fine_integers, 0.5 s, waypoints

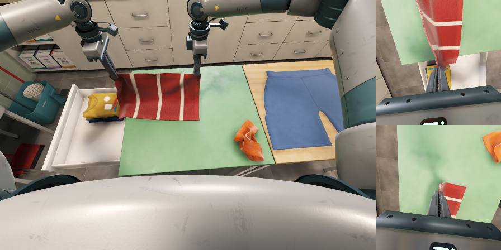R 631 -39 985, -2 0 -100, -100 -6 2, 3. L 607 326 992, -2 0 -100, -100 -7 2, 3. Base. Head 0 63. Camera 120 2 1468, 45 0 -89, 0 -100 0
63087,-3868,98480,22835,-21400,-180,268,60652,32577,99190,22854,-21356,-208,332,0,0,0,-7,11012

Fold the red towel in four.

59621,-6258,102702,22923,-21476,-148,326,57163,30172,103502,22890,-21410,-93,394,1,-5,0,-7,11012
